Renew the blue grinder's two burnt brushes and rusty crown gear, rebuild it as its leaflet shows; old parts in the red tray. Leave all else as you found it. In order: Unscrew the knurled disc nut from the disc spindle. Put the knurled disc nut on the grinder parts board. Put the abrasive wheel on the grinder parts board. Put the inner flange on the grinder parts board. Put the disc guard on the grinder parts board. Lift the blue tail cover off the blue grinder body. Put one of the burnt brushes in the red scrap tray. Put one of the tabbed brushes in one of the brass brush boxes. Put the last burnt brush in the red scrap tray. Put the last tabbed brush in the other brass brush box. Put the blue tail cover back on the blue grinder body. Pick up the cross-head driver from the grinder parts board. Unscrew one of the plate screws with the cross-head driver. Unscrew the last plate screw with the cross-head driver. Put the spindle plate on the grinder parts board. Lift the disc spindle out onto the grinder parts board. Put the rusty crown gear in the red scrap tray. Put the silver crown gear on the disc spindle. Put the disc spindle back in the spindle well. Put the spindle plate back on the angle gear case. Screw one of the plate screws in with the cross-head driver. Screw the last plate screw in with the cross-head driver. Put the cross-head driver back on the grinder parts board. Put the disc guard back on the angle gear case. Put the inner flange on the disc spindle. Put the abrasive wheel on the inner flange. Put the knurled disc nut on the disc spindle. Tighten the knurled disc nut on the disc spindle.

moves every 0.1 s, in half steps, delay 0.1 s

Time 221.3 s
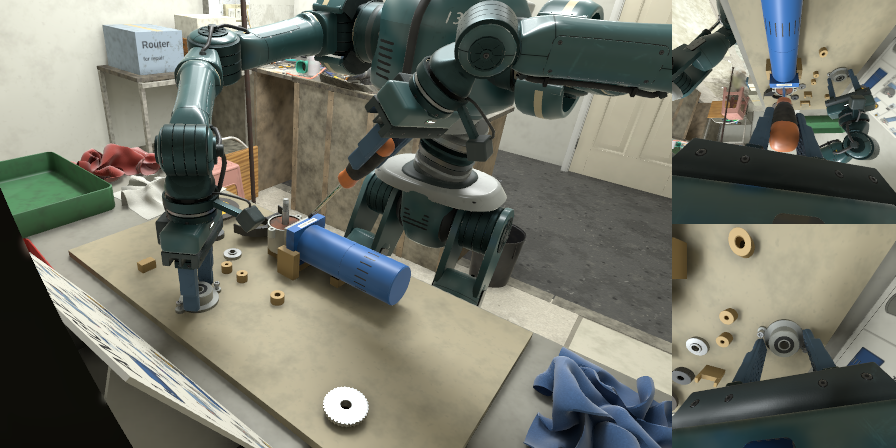C528 R455602383498600500495499400052e448531457 L511552397451578538425484436029e611510365

R500468500 L500520498
R500462500 L500516498
R503460504500500500474
R515448518e481464519
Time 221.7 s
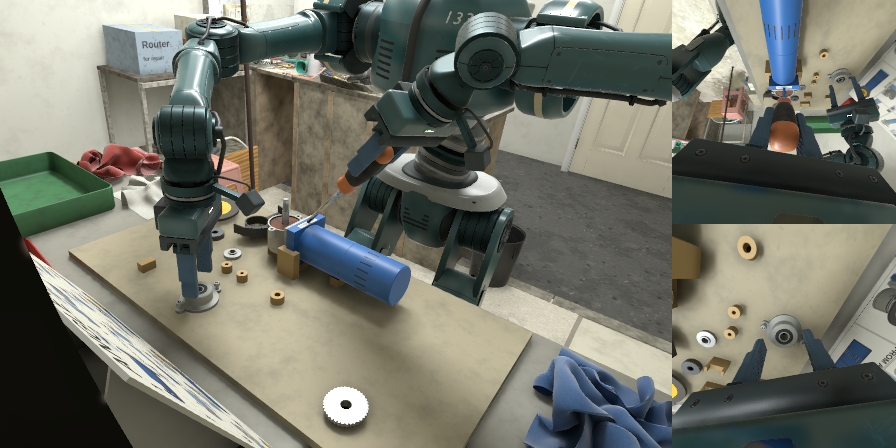C528 R456594383498600499495499400051e446527458 L511555397450578538425484436029e611511365

R526434537 L500504500
R540434553
R554440565
R560450574
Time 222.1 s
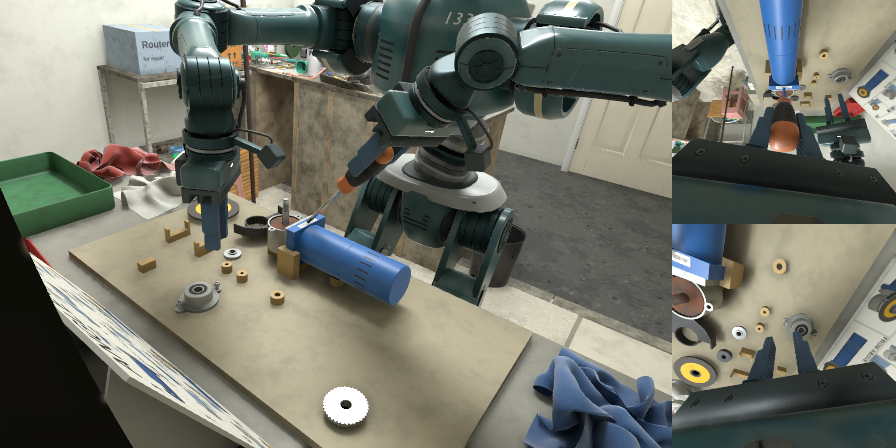C528 R464580394498600499495499400026e440518466 L511555397450578538425484436029e612511365

R562458578502498498500
R564466579
R564478577
R554506567
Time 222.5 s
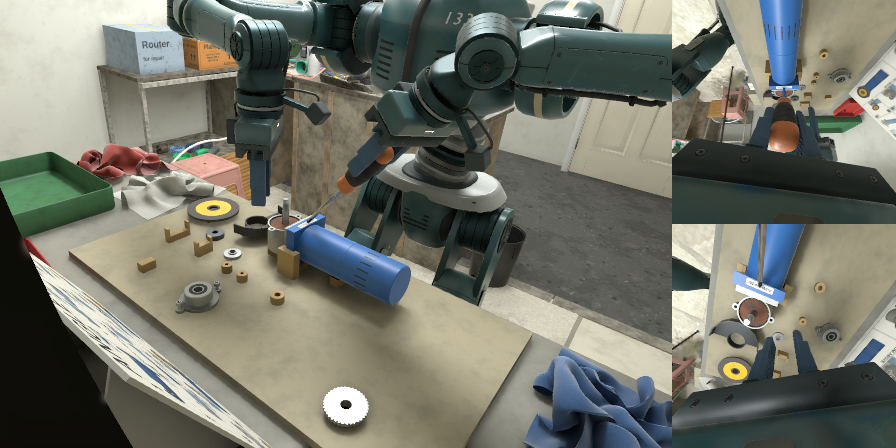C528 R478573411498600499496499400026e435514474 L511555397450578538425484436029e611511365

R542530550e494506511
R522542527
R507542509
R500544502
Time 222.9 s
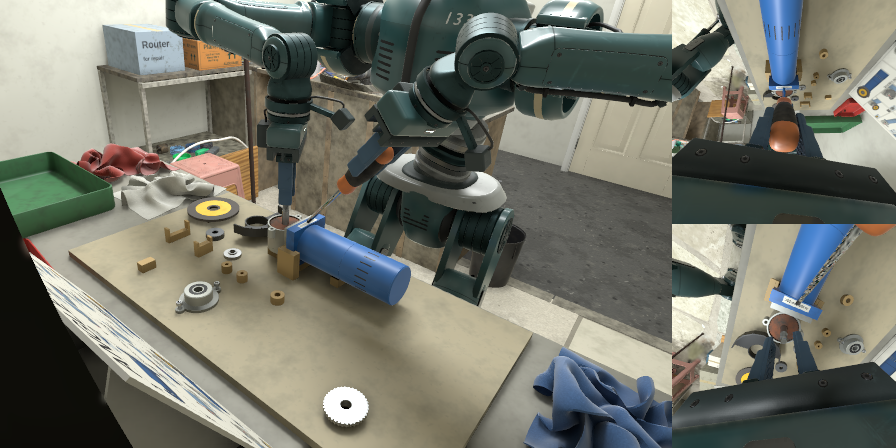C528 R483580418498600499495499400026e434516475 L511555397450578538425484436029e612511365

R498542500
R498532498
R500522498
hold
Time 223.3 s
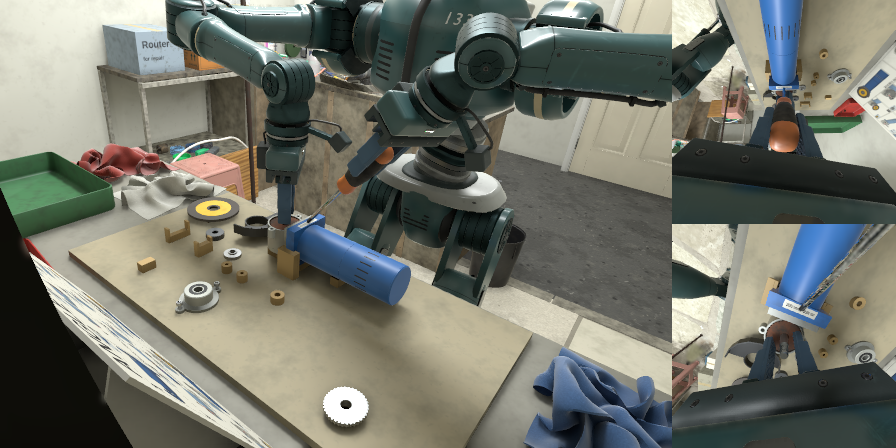C528 R483588418499600500496500400026e434520475 L511555397450578538425484436029e612511365

R500502500
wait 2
R498498500
R498498500500500500474
R498498500
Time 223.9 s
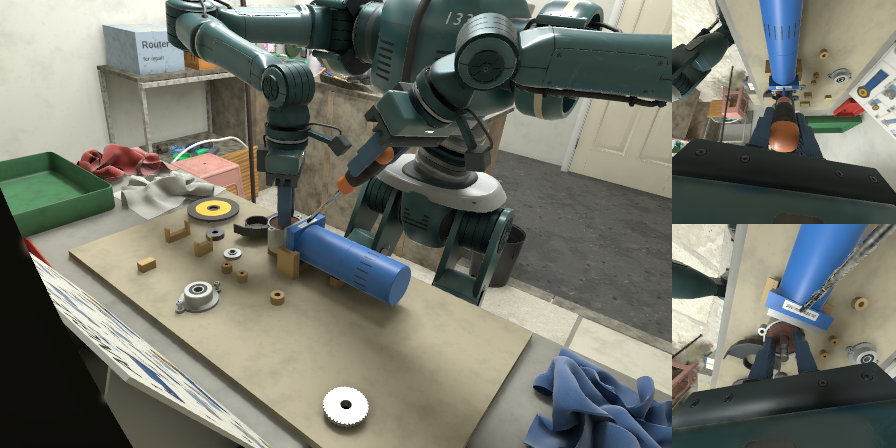C528 R483588418498600500496500400026e434520475 L511555397450578538425484436029e611511365

hold
hold
hold
hold
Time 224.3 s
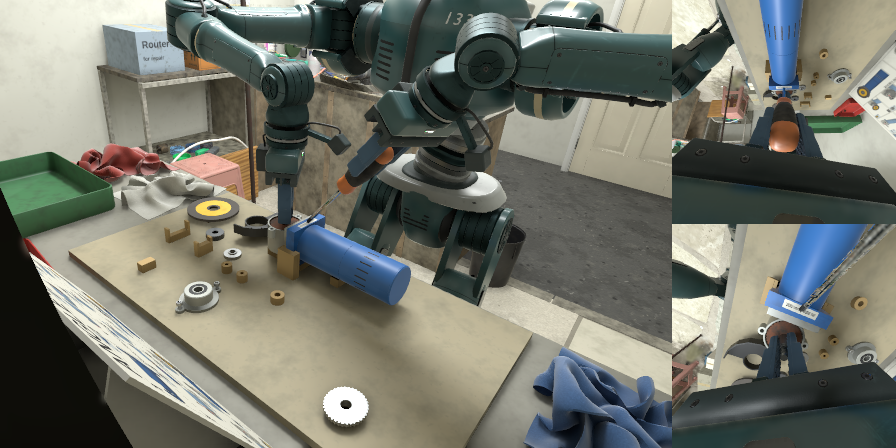C528 R483587418498600500496500400011e434520475 L511555397450578539425484436029e611511365

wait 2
R500496500
R500490500
R498484500
R498478500
R498482500
R500486500
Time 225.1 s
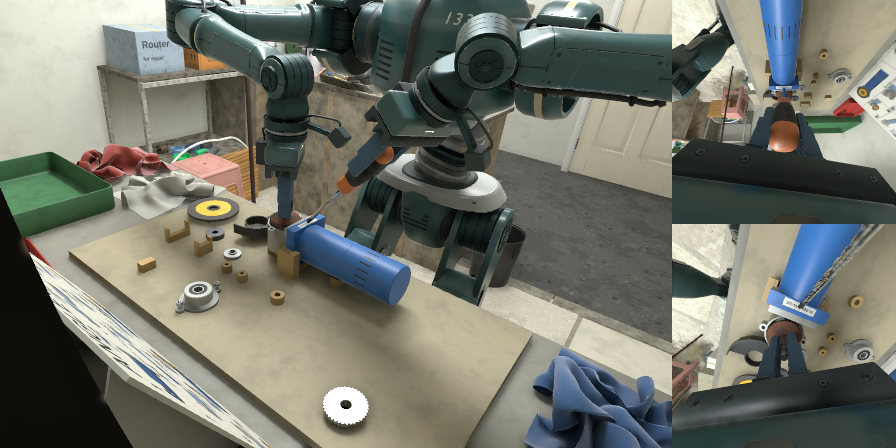C528 R482584418498600500496499400011e434519475 L511555397450578538425484436029e611511365

R500478500
R500468500
R500464500
R500466500
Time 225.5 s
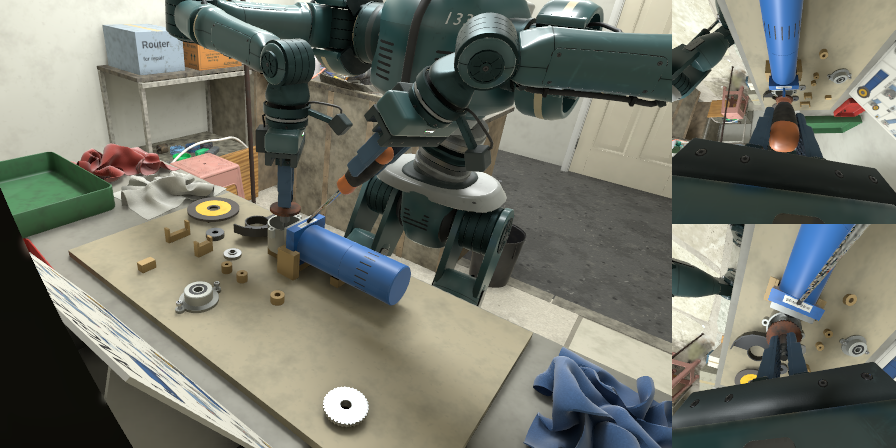C528 R483578418498600500496499400011e434516476 L511555397450578538425484436029e611511365

R500480500
R500494500
R500500500
hold
R500498498500502500500
R498488484500514500500
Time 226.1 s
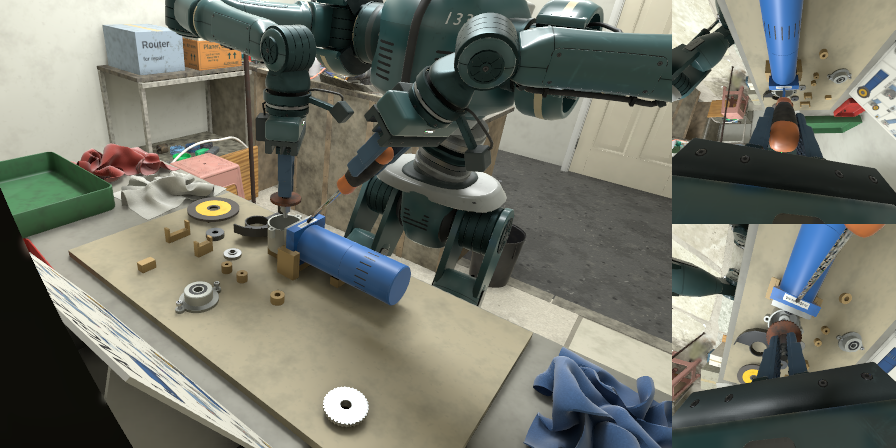C528 R483575418498600500495500400011e434514476 L511555397450578538425484436029e611511365

R493478467500526500500
R490480445500532500500
R487490425498532502500
R488506419498532502500
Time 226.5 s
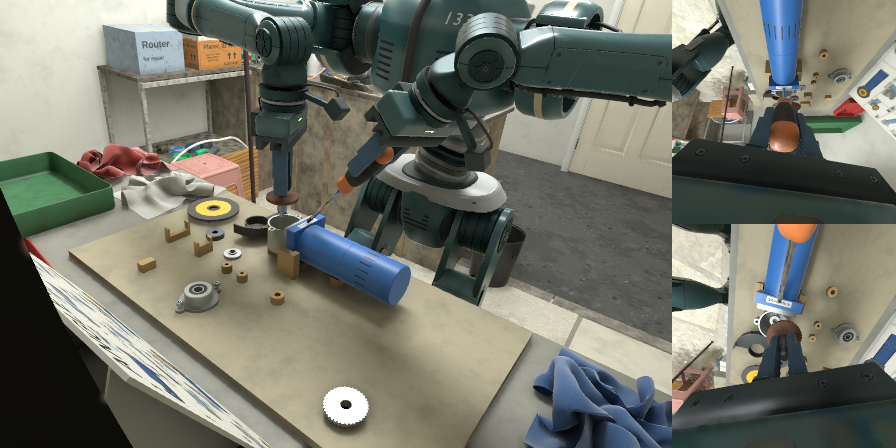C528 R481572409498600500476500403011e438513469 L511555397450578538425484436029e611511365

R489522425500532500500
R491540439500532500500
R491552453498532500500
R494552473498532500500
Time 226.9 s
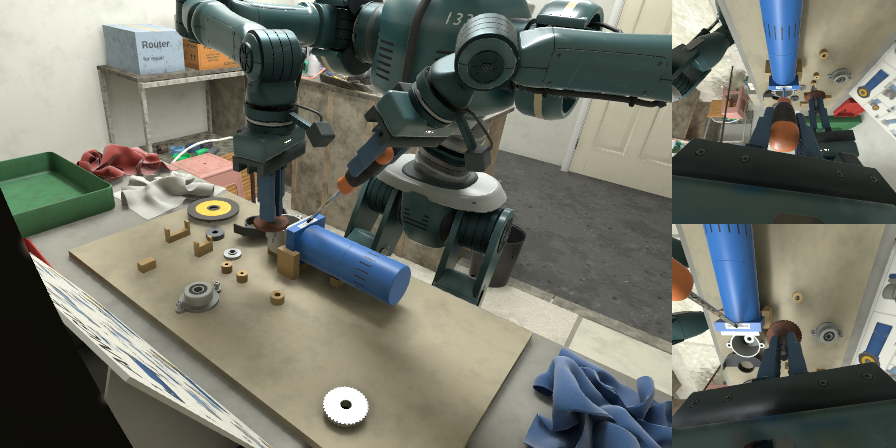C528 R479578394498600501453500412011e444518460 L511555397450578539425484436029e611511365

R496542488498530500500e507516491
R498524498498518500500e502502498
R500506500e500496500
hold
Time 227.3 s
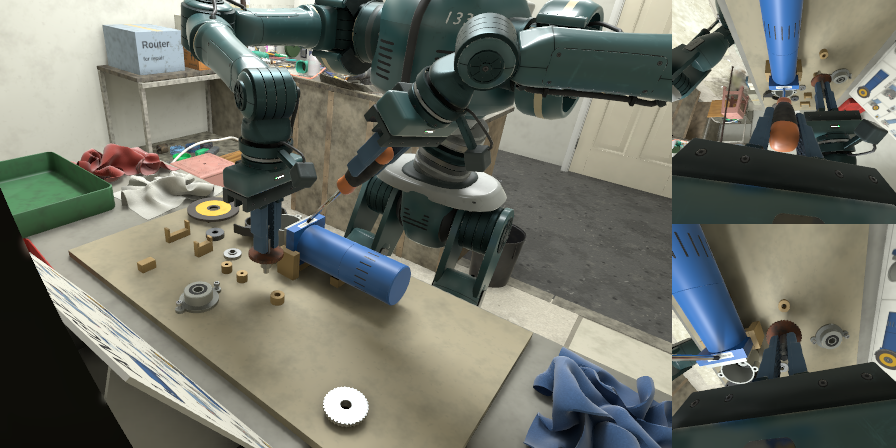C528 R478586392498600500438499421011e445519459 L511555397450578538425484436029e612512365

hold
R512504486 L502492500498502498500
R522508472 L502482498
R522512470 L502484498500502500500
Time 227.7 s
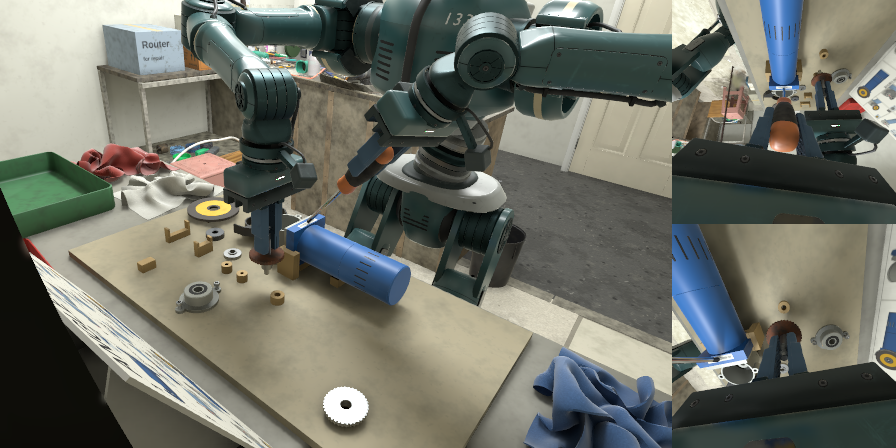C528 R480586390498600500439499421011e448520456 L511554397451578538425484436029e611511365

R515514478
R508514489 L500498500
R504512497
R500510500
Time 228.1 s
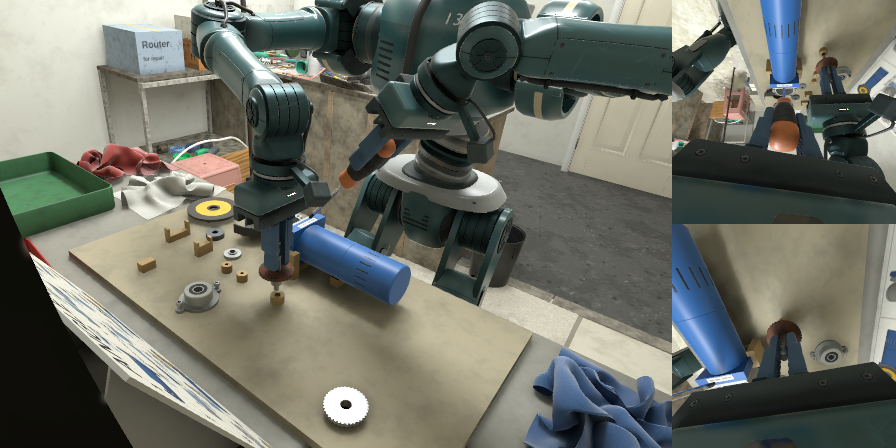C528 R482589386498600500439499421011e451522453 L511552397451578539424484437029e611511365

R500508500
R500508500
R500510500
hold
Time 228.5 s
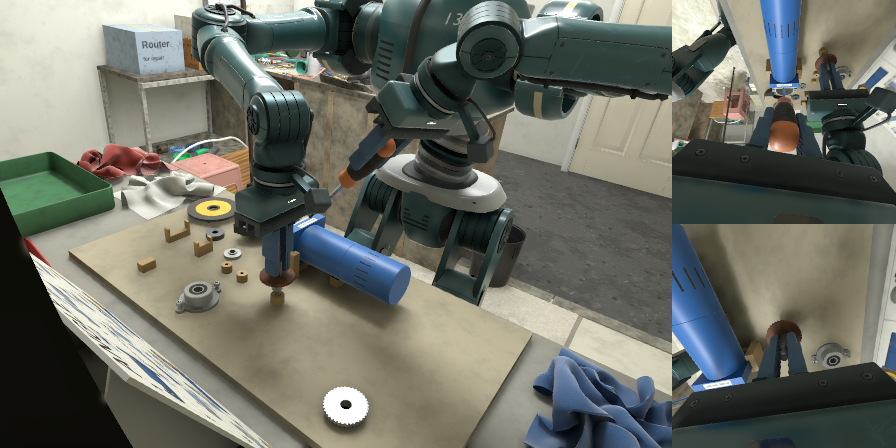C528 R483591386498600500439499421011e451523453 L511552397451578539424484437029e611511365

hold
hold
R500502502
R500504502
R500506502
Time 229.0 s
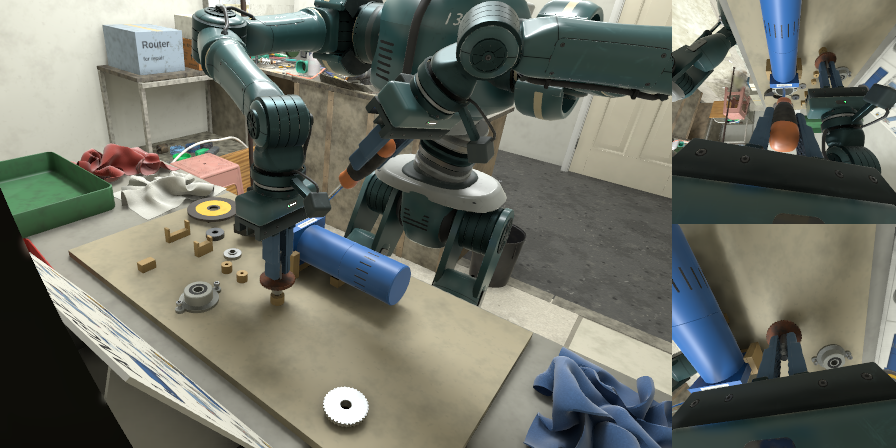C528 R483592386498600500439499421011e451524453 L511552397451578539424484437029e611511365

R500508502502500500530
R500506502
hold
hold
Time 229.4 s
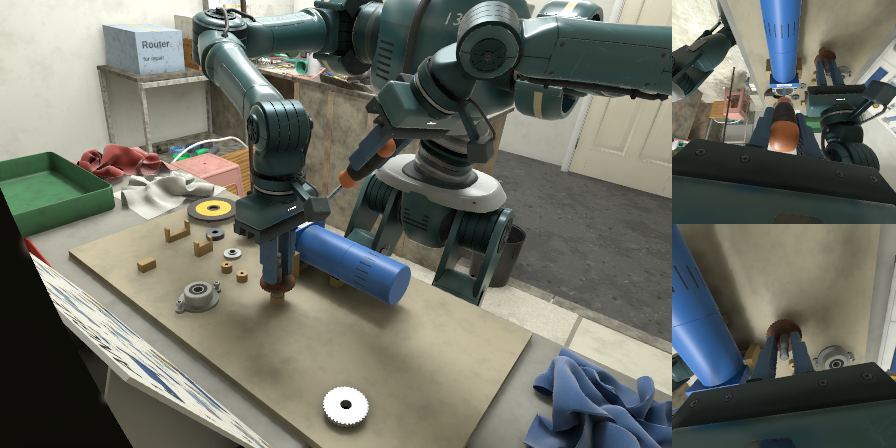C528 R483593386498600501439500421029e451524453 L511552397451578539424484437029e611511365

hold
hold
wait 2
R502500498491500491523
R502500498483500482500
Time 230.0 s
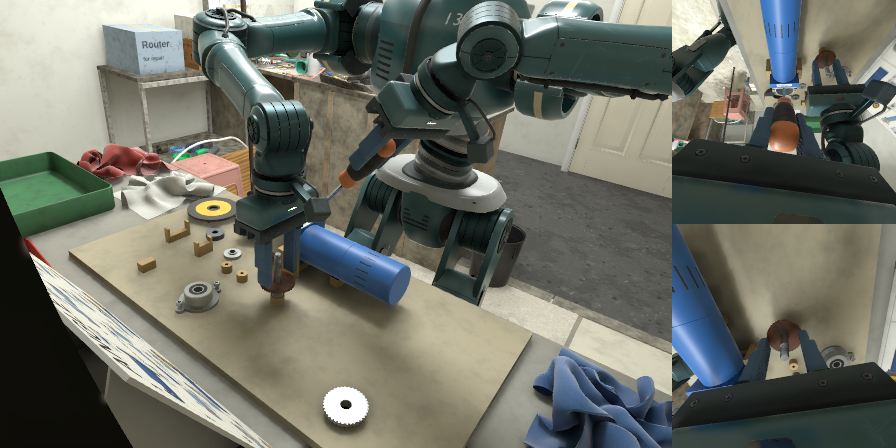C528 R483593386498600501439500421041e451524453 L511552397451578539424484437029e611511365

R500498498482500476500
R502498498482500476500
R504500497480500477500
R504500499480500477500
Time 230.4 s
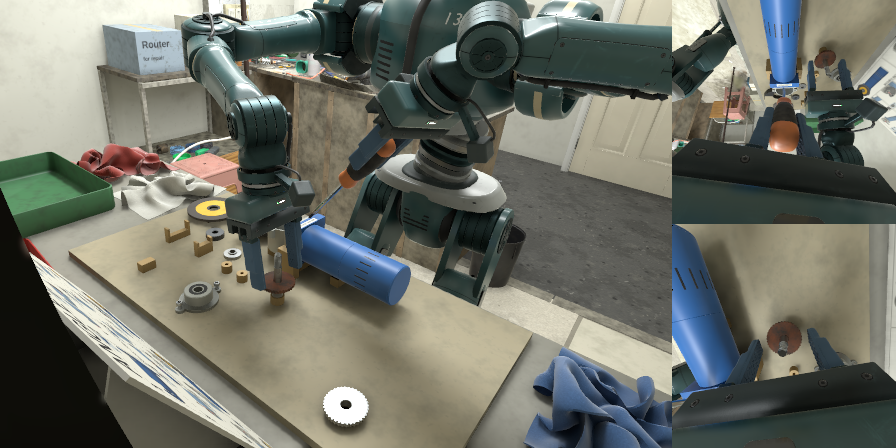C528 R483593385516598486438499421064e442529463 L511552397451578539424484437029e611511365

R502498500482500476500
R502498500483500478500
R500506500488500486500
R502516500
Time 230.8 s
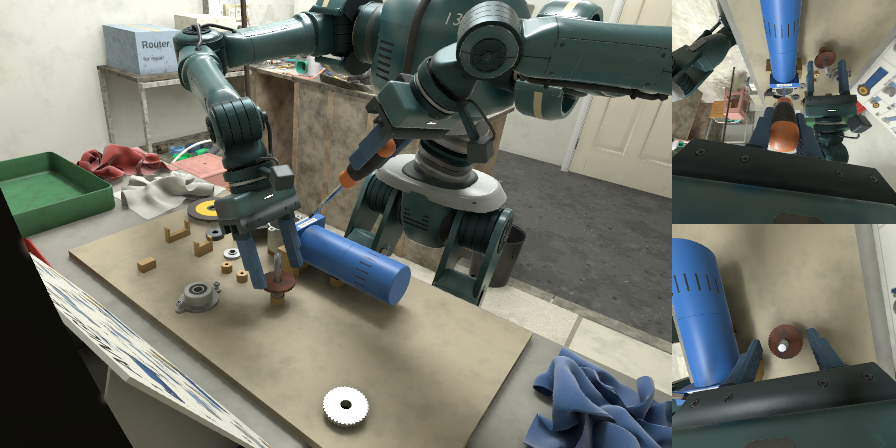C528 R484593385532591474438499421064e438534470 L511552397451578539424484437029e611511365

R502518500
R500518500
R500512500
hold
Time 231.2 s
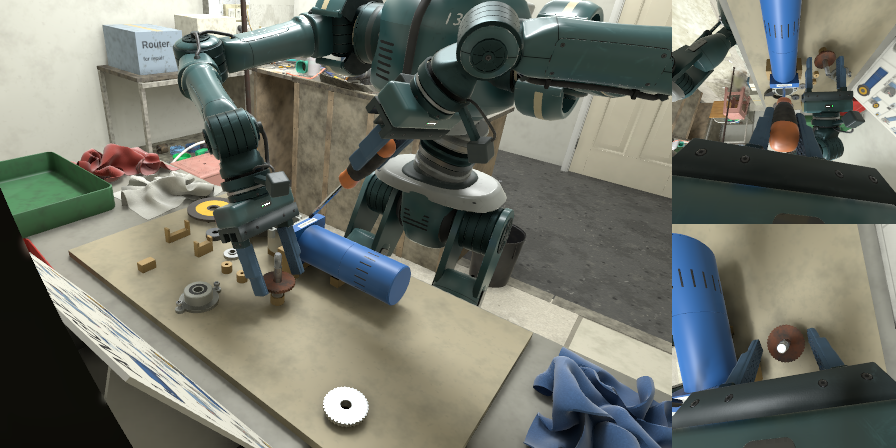C528 R484597385533591473438499421064e438536470 L511552397451578539424484437029e611511365

hold
hold
R500498498
R498498498500500500460
R498500498500500500460
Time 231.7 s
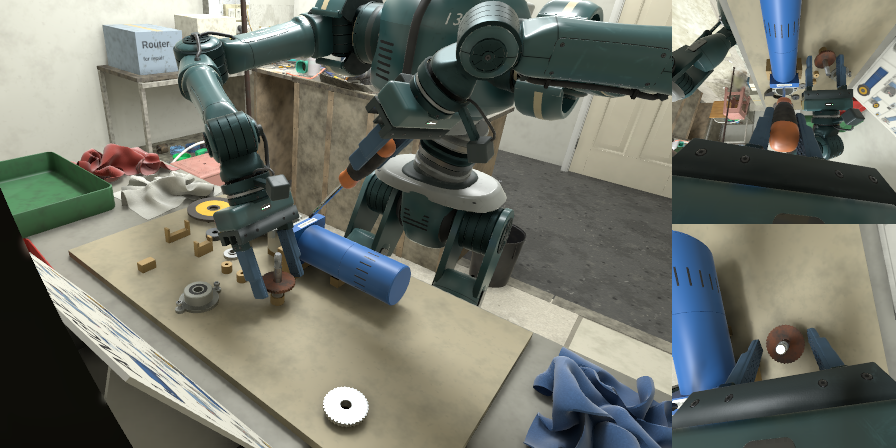C528 R484597385533591473438499421062e439536470 L511552397451578539424484437029e611511365

R500500498500500500460
R502500500500500500460
R500500500500500500490
R500500500500500500490
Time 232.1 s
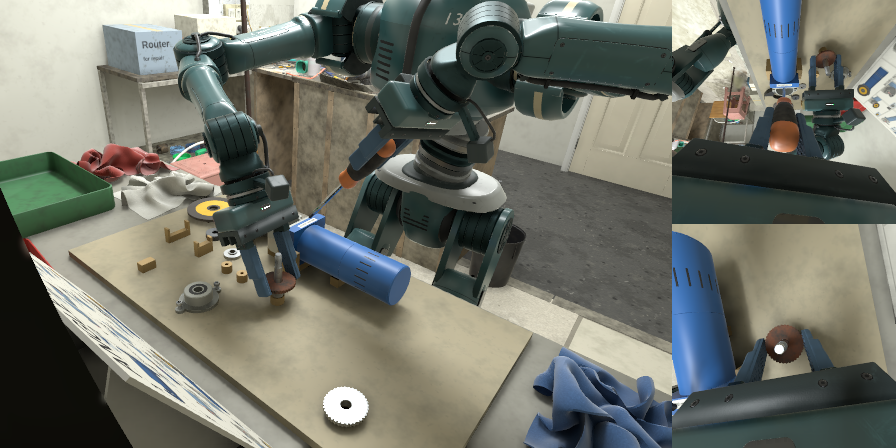C528 R484597385533591473438499421049e439536470 L511552397451578539424484437029e611511365

R500500500500500500490
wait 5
R500494500
R500488500
R500484500
R500482500
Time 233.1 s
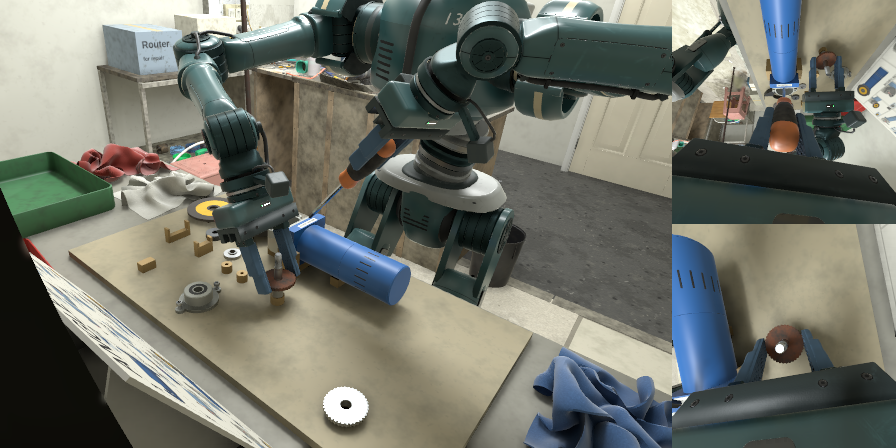C528 R484595385533591473438499421049e438535470 L511552397451578539424484437029e611511365

R500472500
R500462500
R500458500
R500458500
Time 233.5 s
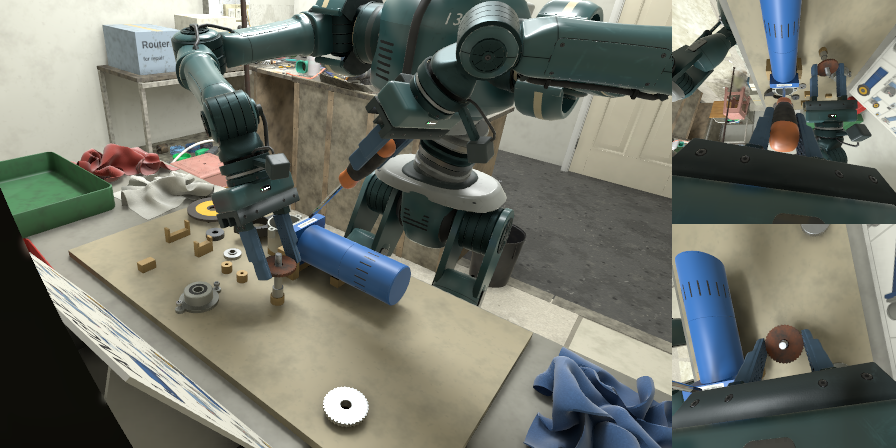C528 R484589385533591473438499421049e438533470 L511552397451578539424484437029e611511365

R502460500
R500462500
R500476500
hold
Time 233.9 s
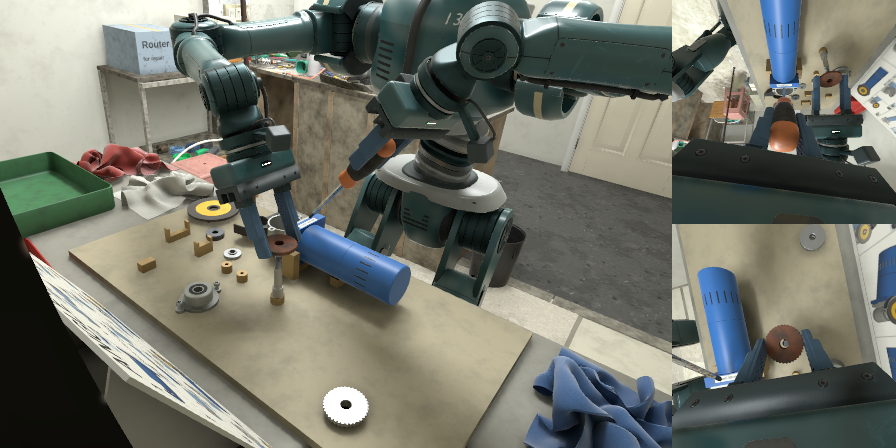C528 R484580385533591473438499421049e437528470 L511552397451578539424484437029e611511365

R500498500
hold
R496498501502504500500
R480492501504516501500
R460486502507526503500
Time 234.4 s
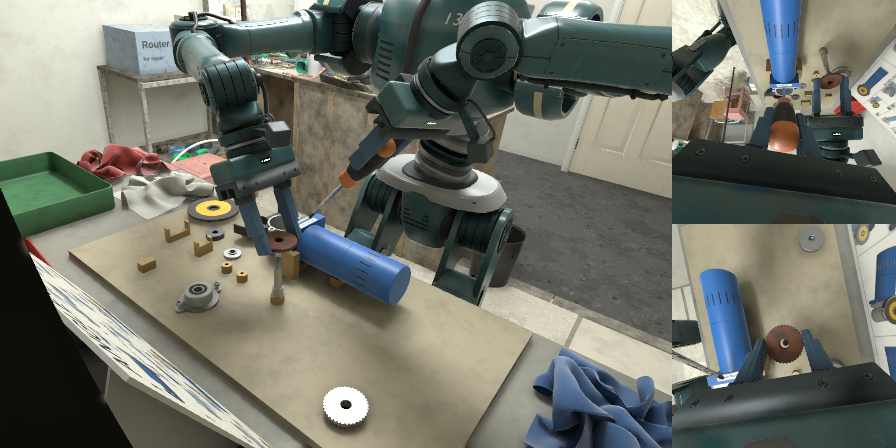C528 R483580385532591473436500423049e437527470 L511552397451578539424484437029e611511365

R440480503509532505500
R426478503509534505500
R418476504507534505500
R414476507507534503500
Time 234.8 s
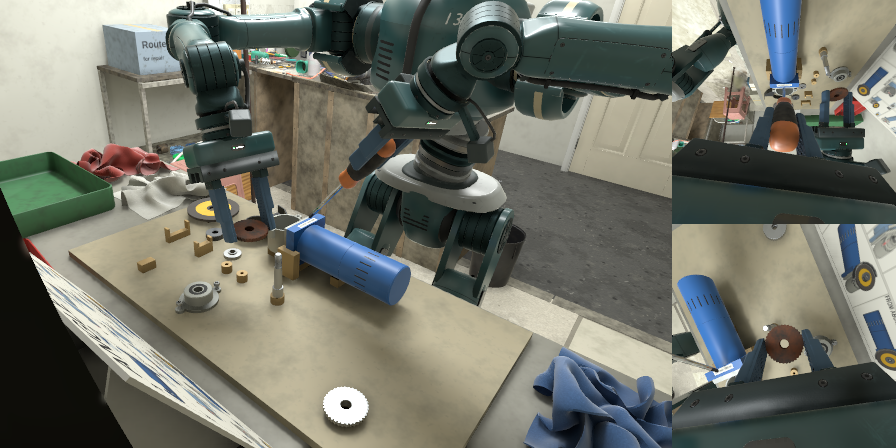C528 R469575385522593472420501441049e434523474 L511552397451578539424484437029e611511365

R412476507507534503500
R414478505505534503500
R413480503503534504500
R411484503503534504500
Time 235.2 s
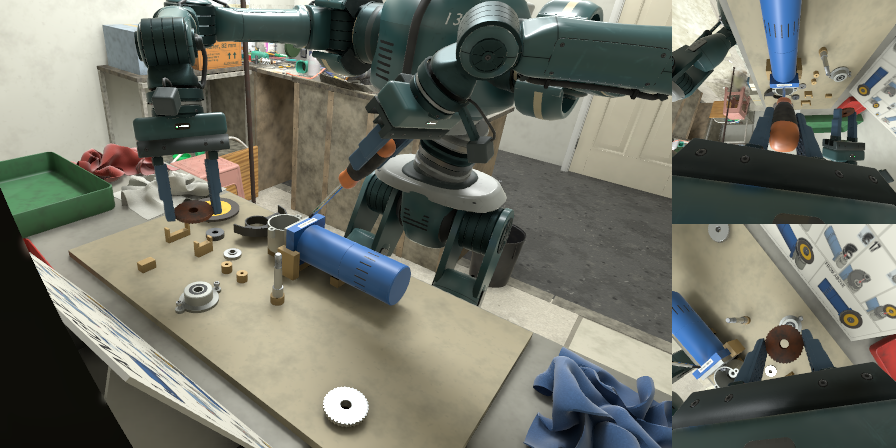C528 R450570387513595471407501464049e432519478 L511552397451578539424484437029e611511365

R411484503503534504500
R413486503501534504500
R414490505499534504500
R412494505499534504500e499486506
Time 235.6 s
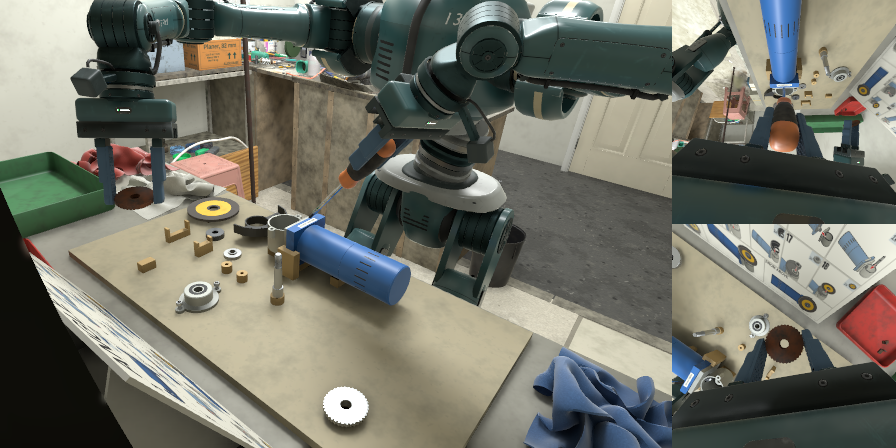C528 R433568387504595471401500486049e432518479 L511552397451578539424484437029e611511365

R408498506499536504500e500492502
R410500505497536505500e500500500
R412510505496534503500e503504493
R414518505494534503500
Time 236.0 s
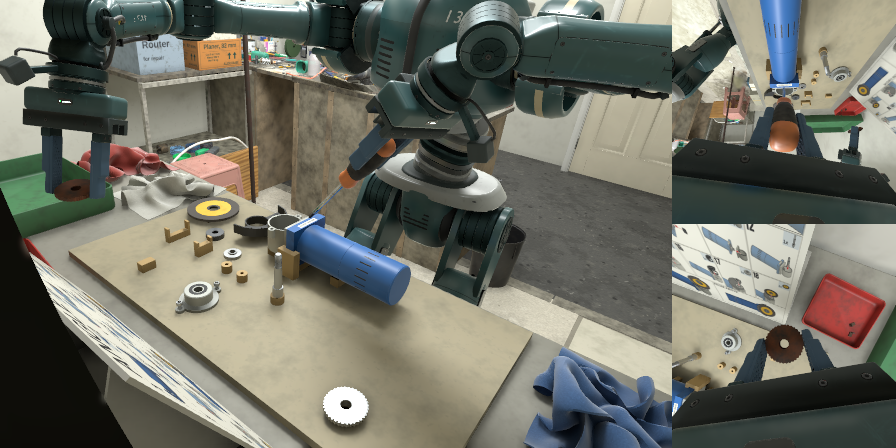C528 R410567389492595469401497516049e432517479 L511552397451578539424484437029e611510365

R419530502494534503500
R427540501494534503500
R442558503492534503500
R456568503490532503500
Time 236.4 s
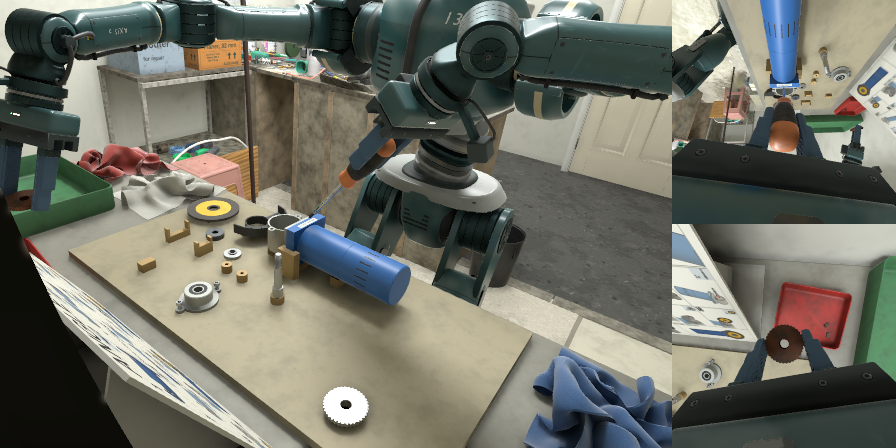C528 R393575389483593469409497541049e433522476 L511552397451578539424484437029e611511365

R472568502490532503500
R484558500490530503500
R494550499494520503500
R498546500
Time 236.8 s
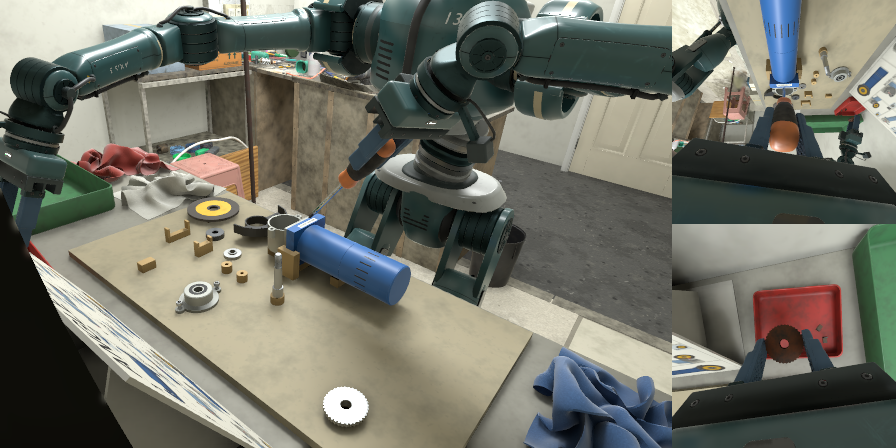C528 R388589390474591467421499561049e434528475 L511552397451578539424484437029e611511365

R498544500
R498542500
R502542500
R500540500
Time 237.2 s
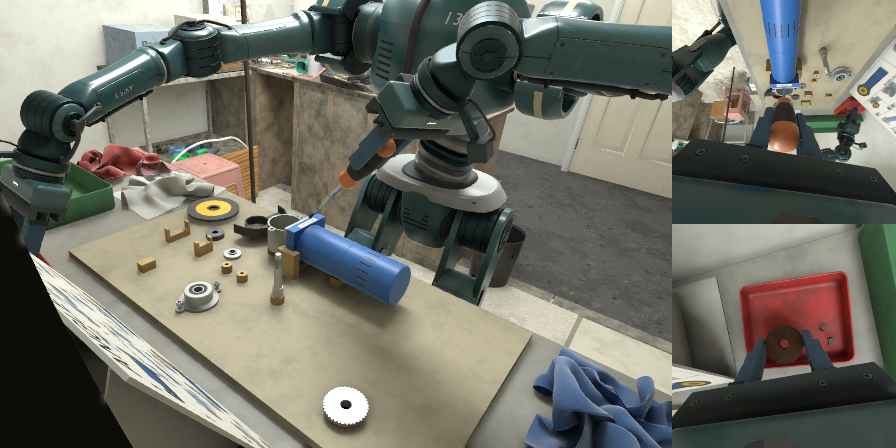C528 R387599390473591468422499562049e436533473 L511552397451578539424484437029e611511365

R500532500
R500520500
hold
R500502500
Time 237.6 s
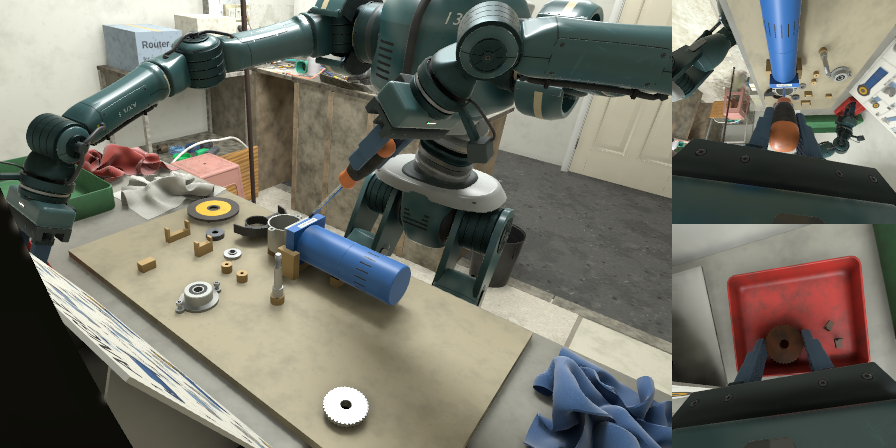C528 R387605390473591468422499562049e437536472 L511552397451578539424484437029e611511365

hold
hold
R502498500500500500515
hold
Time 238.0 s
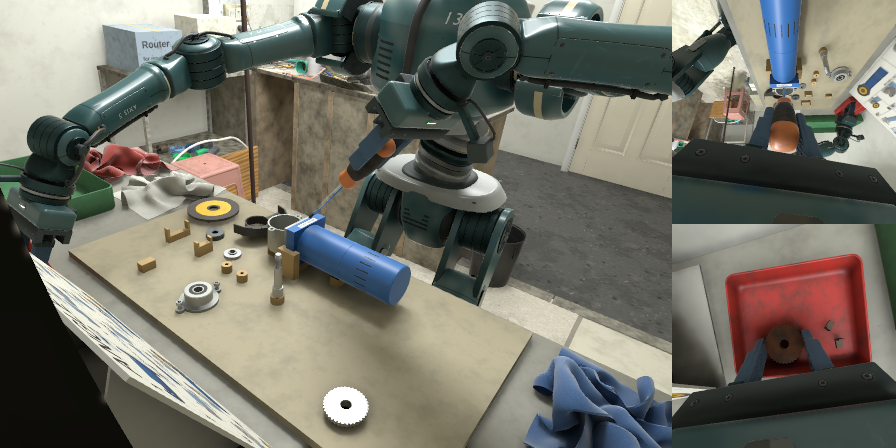C528 R387605390473591468422499562051e437536472 L511552397451578539424484437029e611511365

hold
hold
hold
hold
R498476500
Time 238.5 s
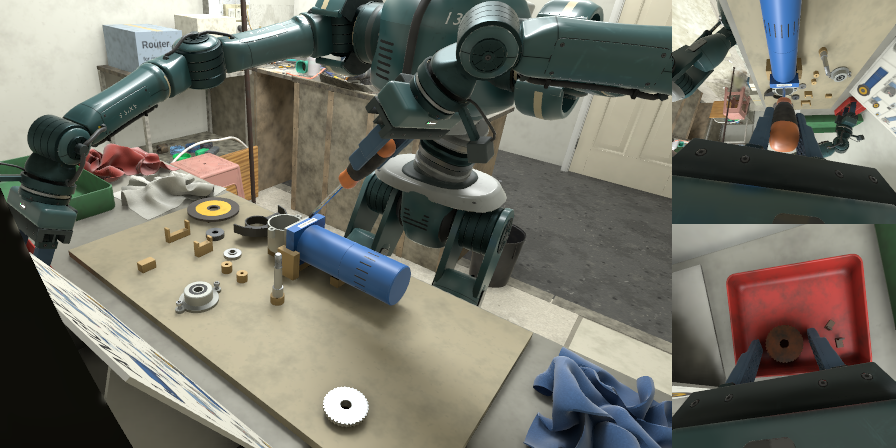C528 R387605390473591468422499562064e437536472 L511552397451578539424484437029e611511365

R498452502
R500442502
R502444500
R500444500
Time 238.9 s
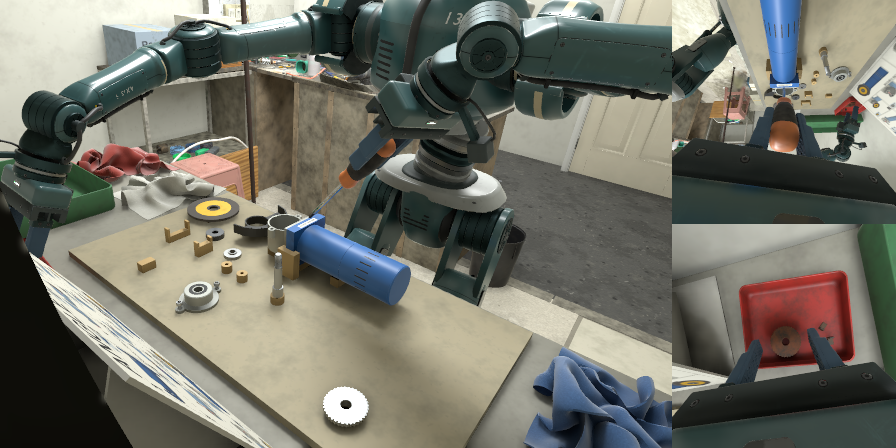C528 R387593390473591468422498562064e434530475 L511552397451578539424484437029e611511365

R502442500
R508432499503500495500
R514418496507500493500
R531410491509500493500
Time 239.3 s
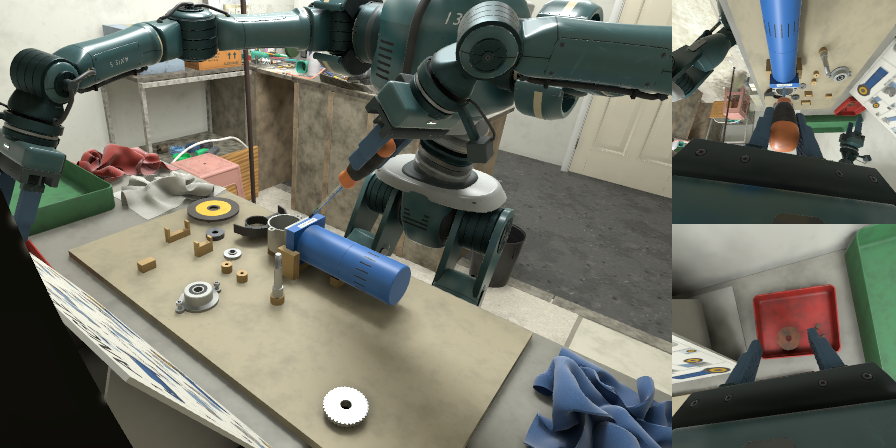C528 R389578389475592470422499562064e434522475 L511552397451578539424484437029e611511365

R551408488511500492500
R566414484511500492500
R578424478509500493500
R587438475509500493500
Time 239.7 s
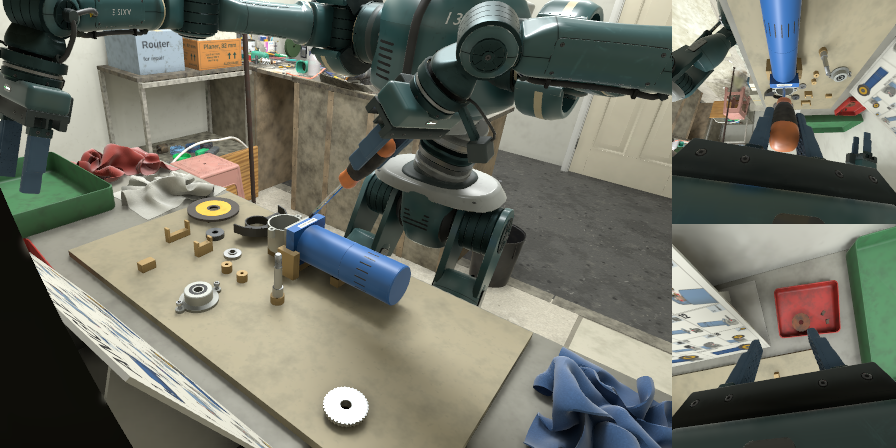C528 R400561387480595476422499562064e435514472 L511552397451578539424484437029e611511365

R593448474511500492500
R599460471511500492500
R603470471509500491500
R605482470509500491500
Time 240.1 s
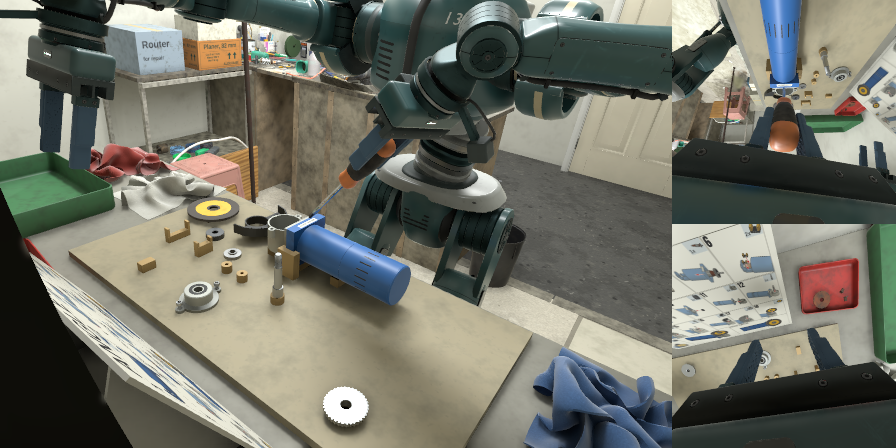C528 R424550380486598484422499562064e443506464 L511552397451578539424484437029e611511365

R607492472509500493500
R609502472509500493500
R609510472509500493500
R603524473509500493500
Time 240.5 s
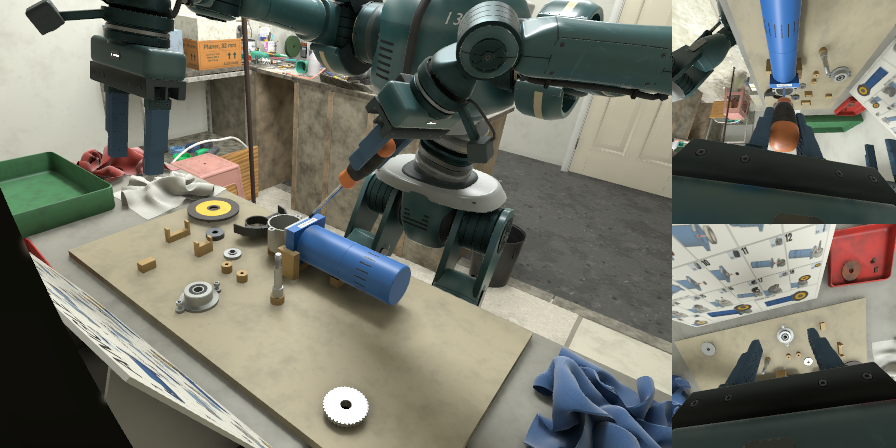C528 R448550374491599491422499562064e452505454 L511552397451578539424484437029e611511365

R595538476509500493500
R584558479511500490500
R570572481509500493500
R545570487509500493500
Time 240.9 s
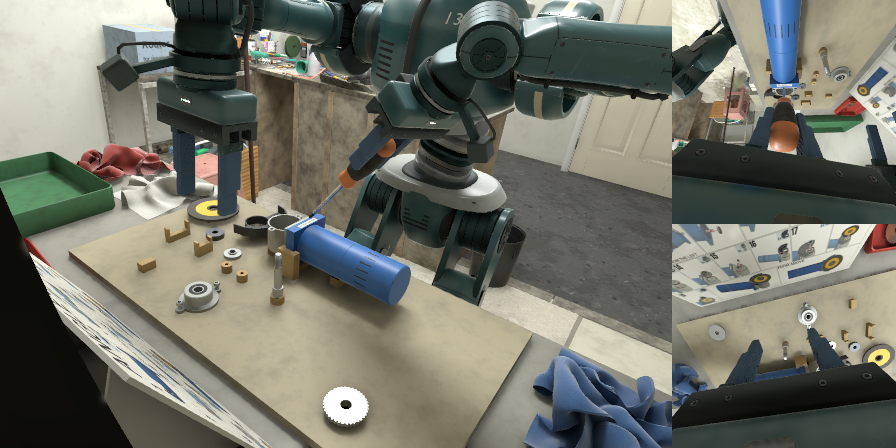C528 R467562369497600498422499562064e461511446 L511552397451578539424484437029e611511365

R519556495507500493500
R506534499503500495500
hold
hold
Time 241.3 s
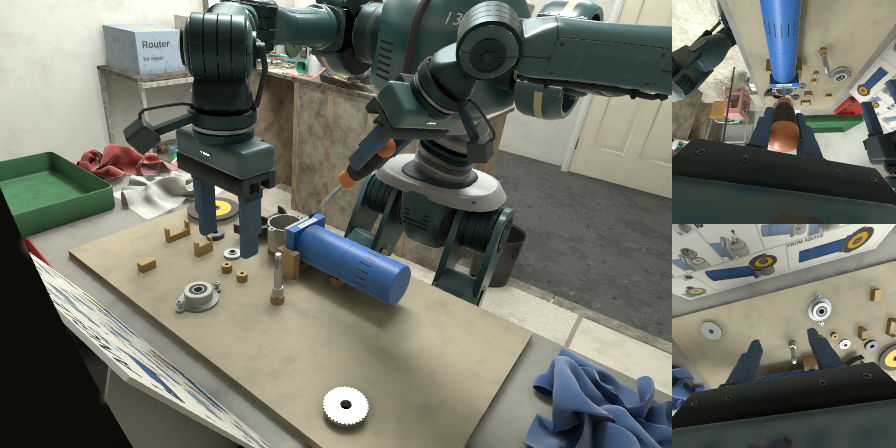C528 R469570369500600502422499562064e465516443 L511552397451578539424484437029e611511365

hold
B500501500
B500505500
B500511500
B500517500
